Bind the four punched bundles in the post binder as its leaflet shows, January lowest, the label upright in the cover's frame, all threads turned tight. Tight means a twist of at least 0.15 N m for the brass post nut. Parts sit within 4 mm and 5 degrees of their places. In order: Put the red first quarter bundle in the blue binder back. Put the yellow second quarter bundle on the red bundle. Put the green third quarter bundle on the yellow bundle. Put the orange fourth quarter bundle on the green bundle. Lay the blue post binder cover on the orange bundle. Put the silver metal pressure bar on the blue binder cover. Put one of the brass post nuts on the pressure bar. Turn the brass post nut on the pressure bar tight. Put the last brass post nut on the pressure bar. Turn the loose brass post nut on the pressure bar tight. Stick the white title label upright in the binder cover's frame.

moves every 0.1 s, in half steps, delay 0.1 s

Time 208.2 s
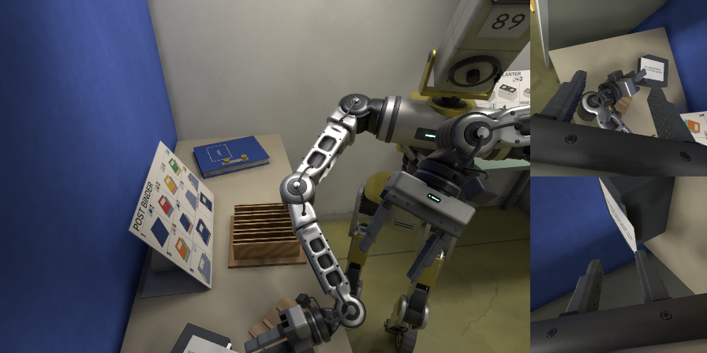C536 R489657316407524474527596490037e519616393 L544591320450575457415468542070e643539346

R491510500
R484516500500498500500
R476522498
R470520497
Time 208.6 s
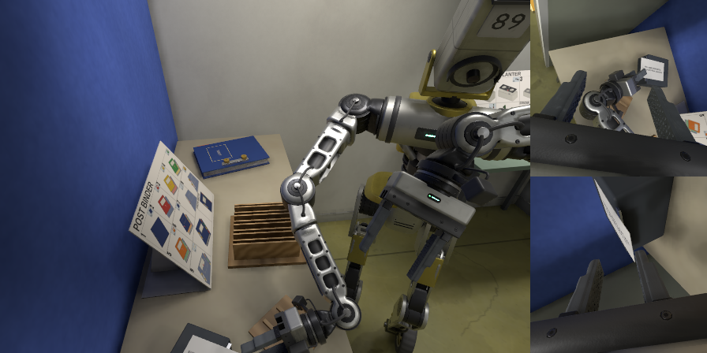C536 R485660315407524473527596490037e519617394 L544591320450575457415468542070e643539346

R472514493
R473510491
R474508492
R479506493
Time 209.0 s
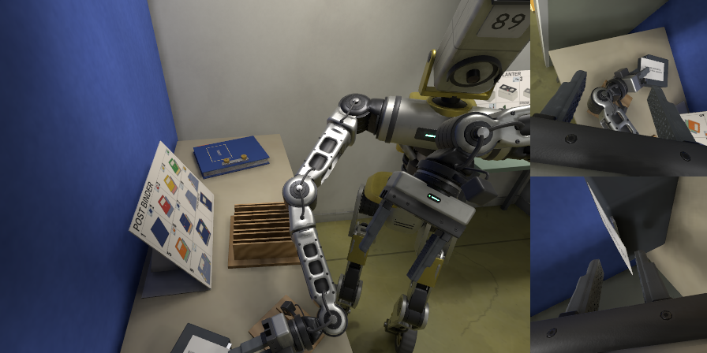C536 R480662314407524473527596490037e520618393 L544591320450575457415468542070e643539346

R484504496
R492502498
hold
R500500500
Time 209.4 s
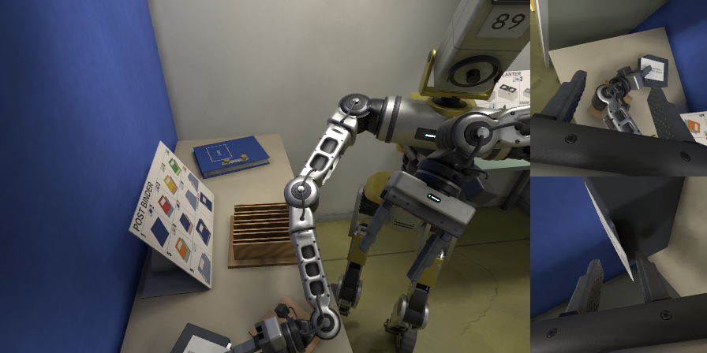C536 R477663313407524473527596490037e521618393 L544591320450575457415468542070e643539346

R500500500500500500463
hold
hold
R500500500
hold
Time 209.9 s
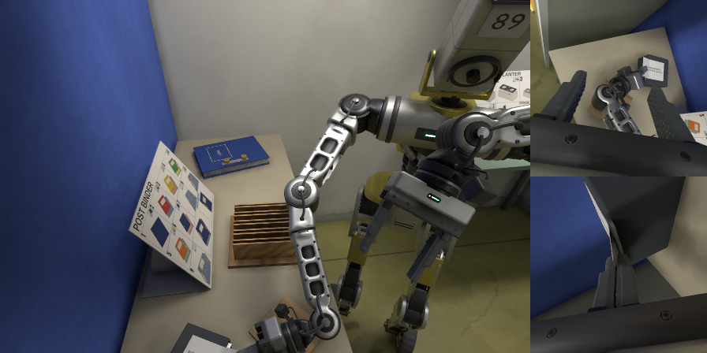C536 R477663313407524473527596490000e521618393 L544591320450575457415468542070e643539346

hold
hold
hold
R498500499
R499500497
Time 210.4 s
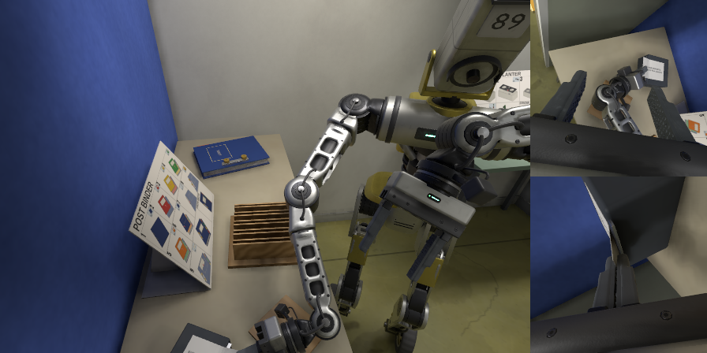C536 R477663313407524473527596490000e521618393 L544591320450575457415468542070e643539346

hold
hold
R498496499498498496500
R497490501497498494500
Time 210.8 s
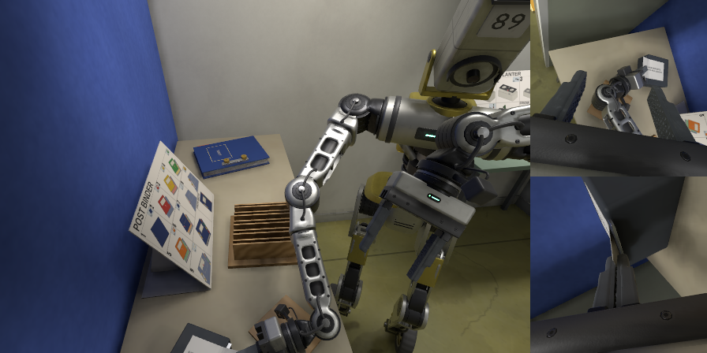C536 R477663313407525472528595490000e521618393 L544591320450575457415468542070e643539346

R494482503495500488500e473480512
R493474501494500483500e468472512
R492470502493500480500
R492470502493500480500
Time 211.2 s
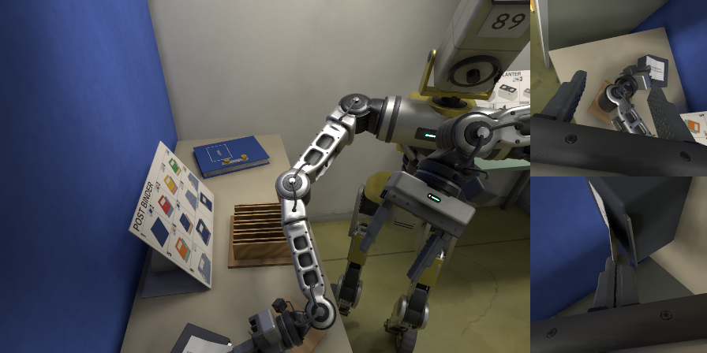C536 R475658313411534471539591486000e514613396 L544591320450575457415468542070e642538346

R492468502495500481500
R488466505494500483500
R484466507494500483500
R482464508494500483500
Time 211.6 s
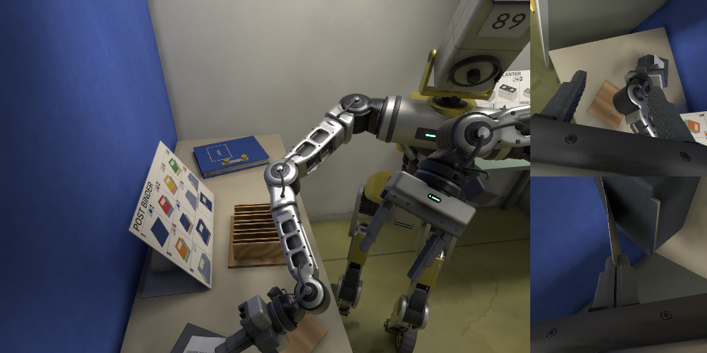C536 R473650314416545469552584482000e508608401 L544591320450575457415468542070e643538346

R478458506494500483500
R477456508494500485500
R476454518494500485500
R478452531494500485500
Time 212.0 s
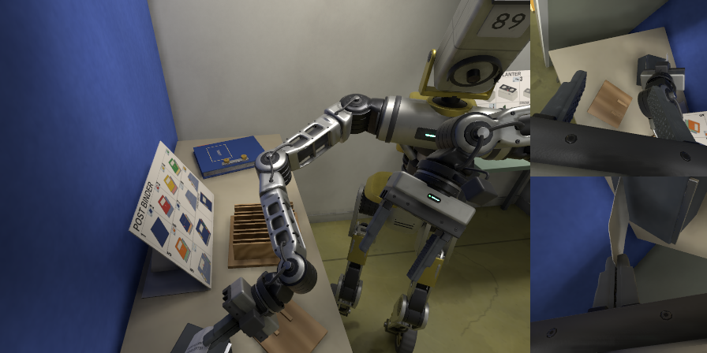C536 R468641317422553467561576478000e502603406 L544591320450575457415468542070e643538346

R481454558495500484500
R487460584495500481500e453472588
R490470602495500481500e455472608
R493478613495500481500
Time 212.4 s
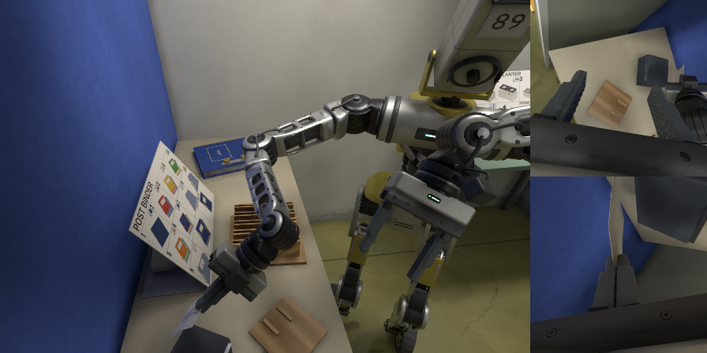C536 R465632331429561464570567476000e494599419 L544591320450575457415468542070e643539346

R496488617496502482500
R498494618498504483500
R498498621499506486500
R497500623501506487500
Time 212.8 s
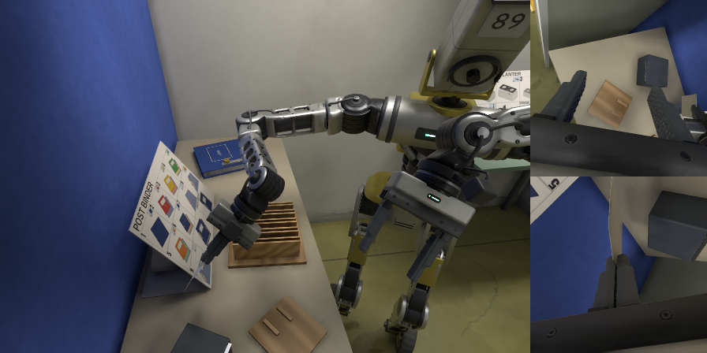C536 R464629356437568463578557473000e489594444 L544591320450575457415468542070e643539346

R497504623502508488500
R495508623504510489500
R495510623505510491500
R495510623505510491500e548460603
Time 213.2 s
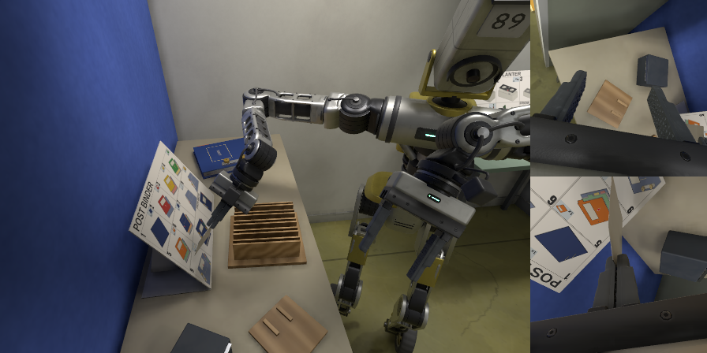C536 R463630387441575469580551469000e495583476 L544591320450575457415468542070e643539346

R493510622505512491500
R491512621504514493500
R489514620506514494500
R488514622507514495500
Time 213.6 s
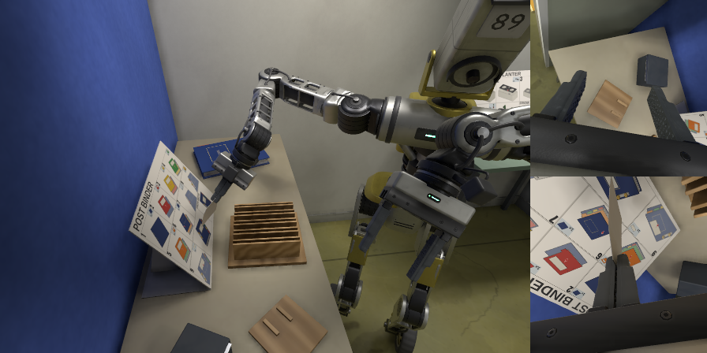C536 R461632410442578476580548463000e504577491 L544591320450575457415468542070e643539346

R488514622506516497500e570470558
R487516621505518498500e570476551
R485516620505518498500e565474539
R485514620505516498500e564476534
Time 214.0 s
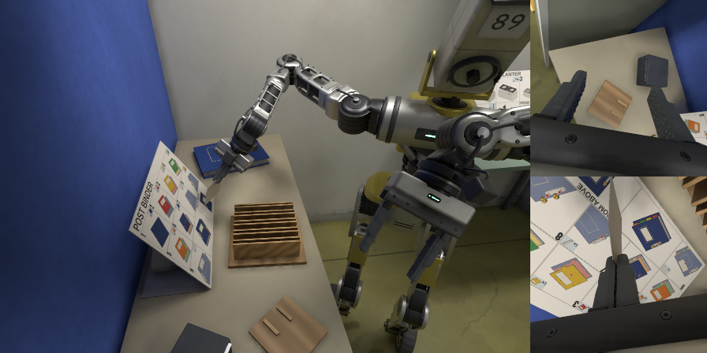C536 R458636440442580488575548455000e524568506 L544591320450575457415468542070e643539346

R485514620505516498500e559482529
R482516621504518500500e551484520
R480516620503518502500e546490517
R479514619503518502500e537492512
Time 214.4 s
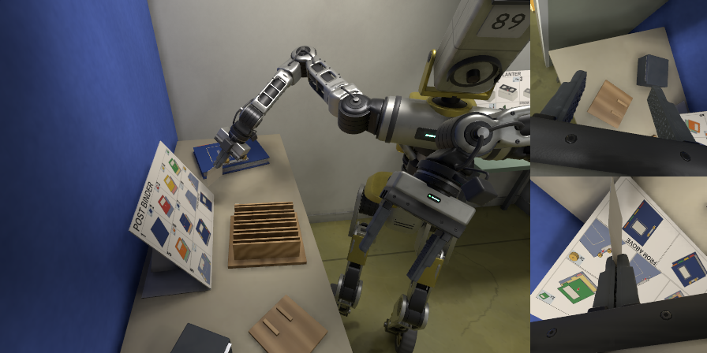C536 R454639464441581497570549448000e533565511 L544591320450575457415468542070e643539346

R479512619501518503500e531498511
R478514621501518503500e526502510
R477512618502518505500
R478512616501518507500
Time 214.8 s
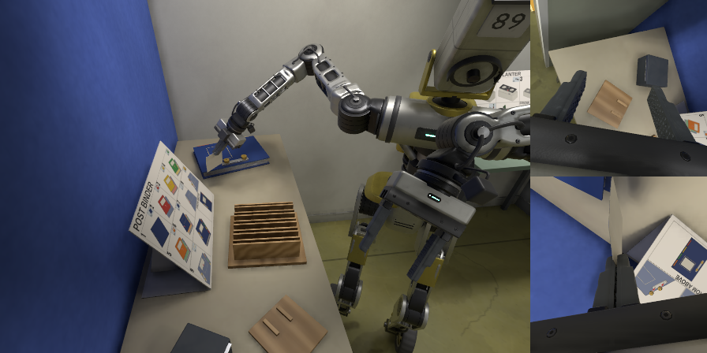C536 R449642490439579506561551439000e540565513 L544591320450575457415468542070e643538346

R480512617498518508500e495482493
R483512619495518509500e471456474
R483510619494518510500e459460470
R485508616494520510500e441468462
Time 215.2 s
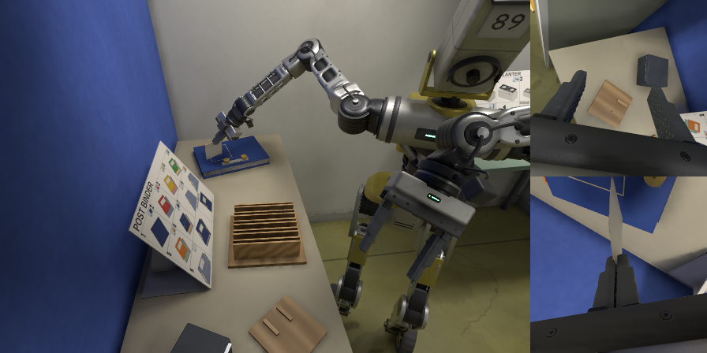C536 R445645519435575513547553429000e536559510 L544591320450575457415468542070e643539346

R487506608496518511500e419470445
R490502600496516511500e425494453
R492500578495512509500e456516480
R494500556496510507500
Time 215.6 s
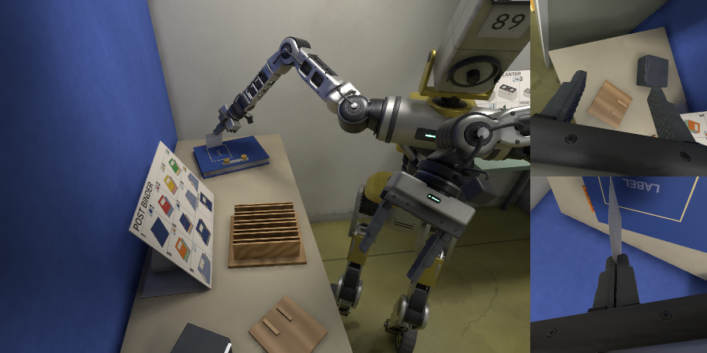C536 R442646541431570518534553423000e522557501 L544591320450575457415468542070e643539346

R496502532
R499502511
hold
R500500500500502500500
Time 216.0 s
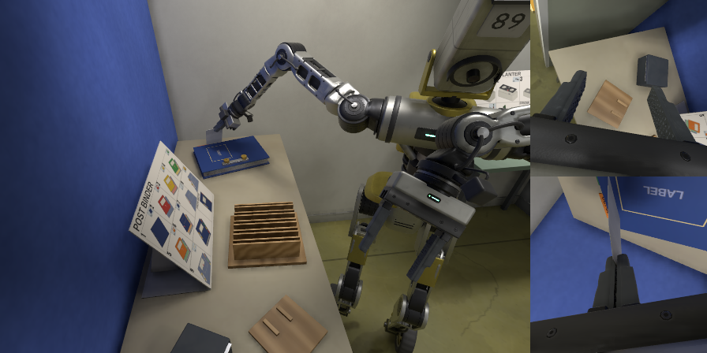C536 R442646545431569519531553421000e521559501 L544591320450575457415468542070e643538346

R500500500
hold
R501506498
R501516498
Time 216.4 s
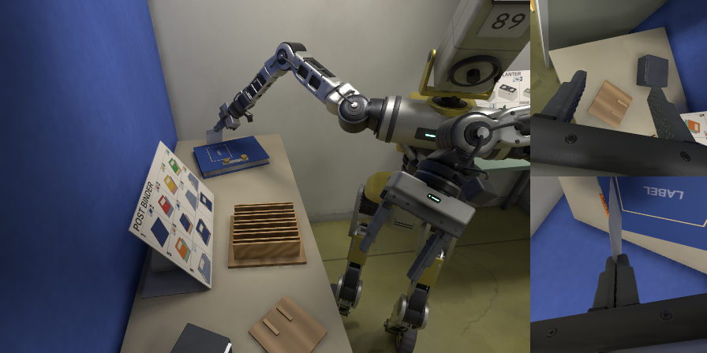C536 R442647545431569520531553421000e521559501 L544591320450575457415468542070e642538346

R504524493
R507530483500502500500
R509530480e545530539
R509528475e525520521
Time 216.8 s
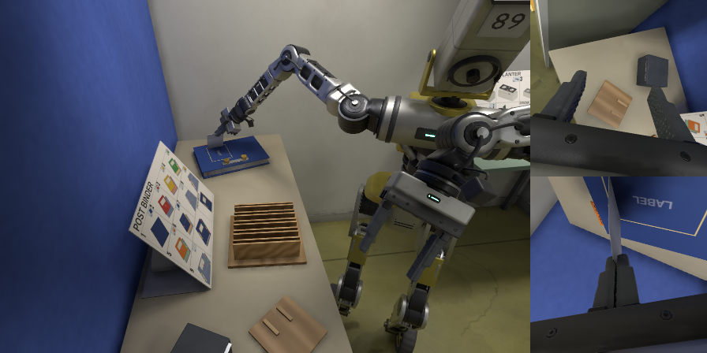C536 R443653542431569520530553421000e527564507 L544591320450575457415468542070e642539346

R509526473e482496487
R509528475e460490473
R508532482e462498474
R506532485e469510482
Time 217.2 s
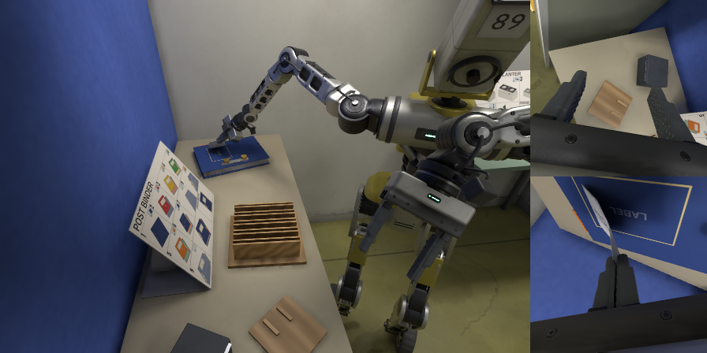C536 R445658537431569520530553421000e523564505 L544591320450575457415468542070e643539346

R504530489e476512486
R504526493
R502522497
R499518497
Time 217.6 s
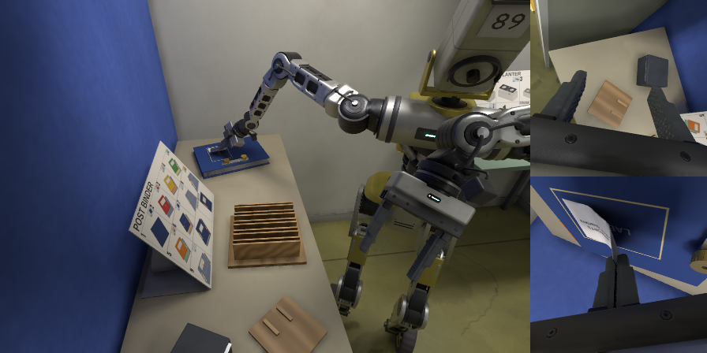C536 R446665535431569520530553421000e517567501 L544591320450575457415468542070e643539346

R500512500
R501508498
hold
hold
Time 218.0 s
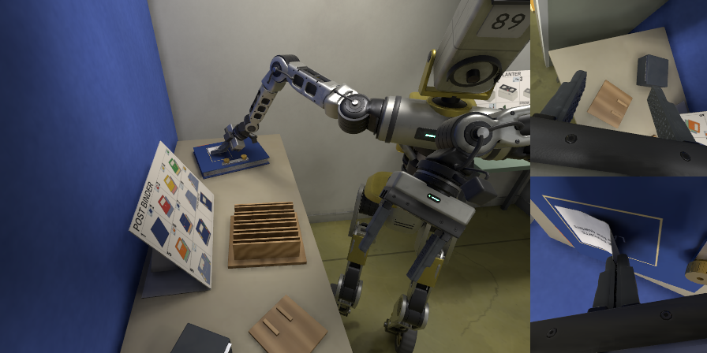C536 R446667535431569520530553421000e516568501 L544591320450575457415468542070e643539346

hold
R503500499
R504502498500498500500
R506506497
R506508497
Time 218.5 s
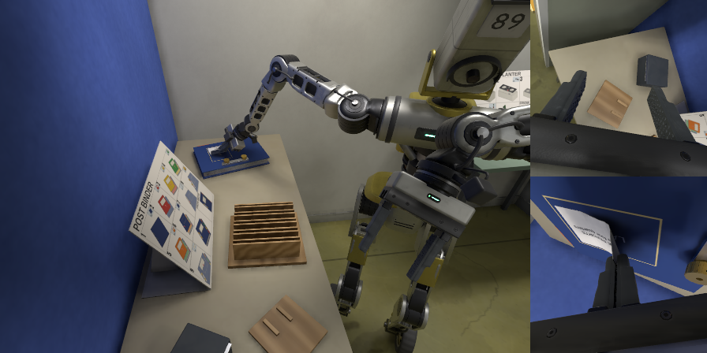C536 R446667535431569520530553421000e516568501 L544591320450575457415468542070e642539346

R504508498
R498510499
R500510500
R500508500
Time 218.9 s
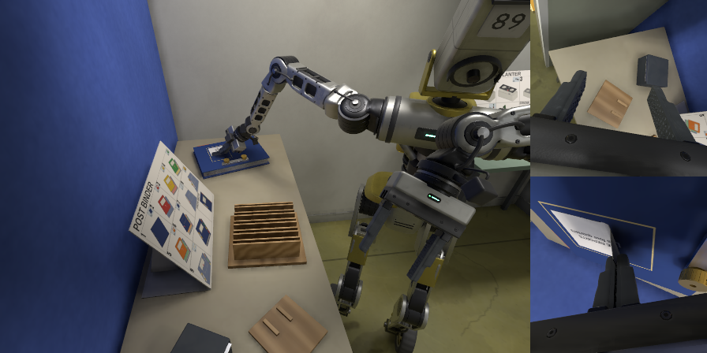C536 R447669534431569520531553421000e515570501 L544591320450575457415468542070e643539346

hold
hold
R500508500498500499515
hold
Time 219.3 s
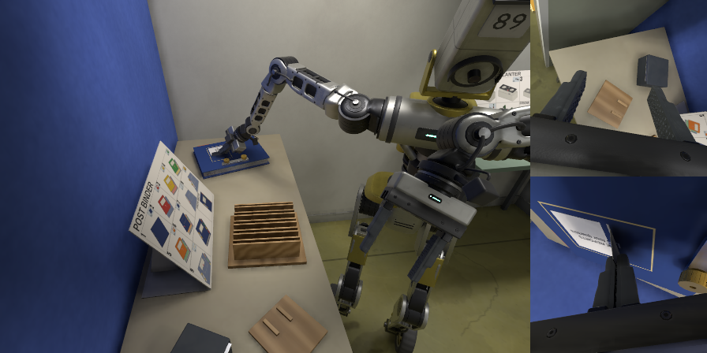C536 R447669534430569520530554421001e515570500 L544591320450575457415468542070e643539346

hold
hold
R501500503
R506494501
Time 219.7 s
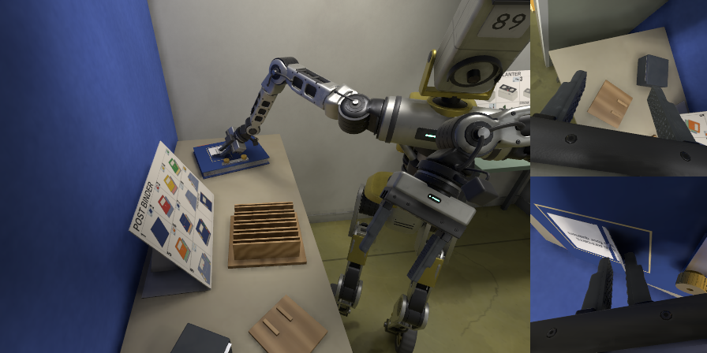C536 R447670534431569519531553421015e515570501 L544591320450575457415468542070e642539346

R511486497
R517478494
R522476494
R519478495
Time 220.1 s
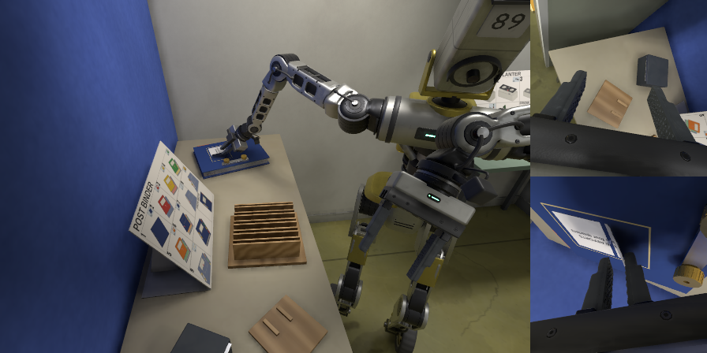C536 R450666534431569520530553421015e517565500 L544591320450575457415468542070e642539346

R515482494
R508490498
hold
hold
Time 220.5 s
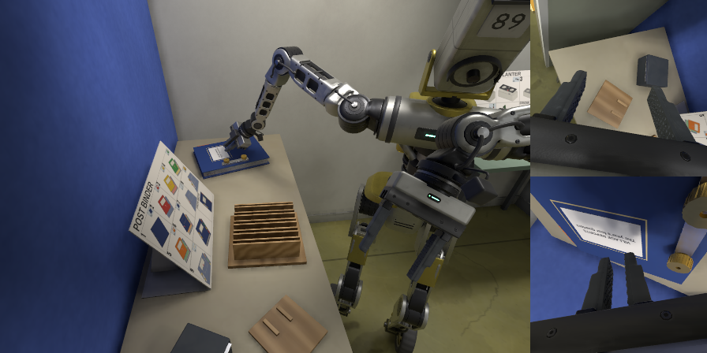C536 R453663533431569520531553421015e518562500 L544591320450575457415468542070e642539346

R482514504496500491485
R467524506495498481500
R467524506495498481500
R474518510496502486500
